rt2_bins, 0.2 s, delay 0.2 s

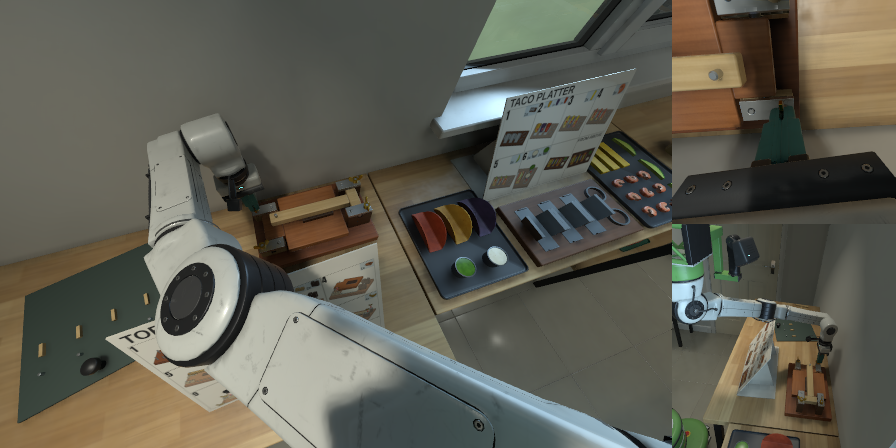R 881 298 97, -1 0 -100, -12 99 0, 3. Base. Head -17 63. Camera 503 177 620, 43 -13 -89, -29 -96 0

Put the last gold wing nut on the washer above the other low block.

0 128 128 128 128 128 56 255 128 128 128 128 128
